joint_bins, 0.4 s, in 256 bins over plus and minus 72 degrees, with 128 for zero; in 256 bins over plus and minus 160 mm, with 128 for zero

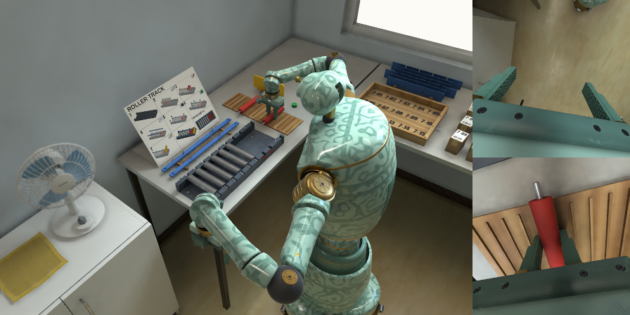R joints 108 82 -111 107 -121 90 -72, 433 -456 826, 0 -1 -100, 94 -33 0, 29. L joints 127 95 -101 123 -130 128 -121, 362 443 968, 1 -1 -100, -97 25 -1, 110. Torso joints 236. Base. Camera 5 1026 1998, 29 -67 -69, -93 -35 -5

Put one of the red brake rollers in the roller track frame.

145 128 126 134 126 146 136 0 128 128 128 128 128 127 128 255 129 128 128 128
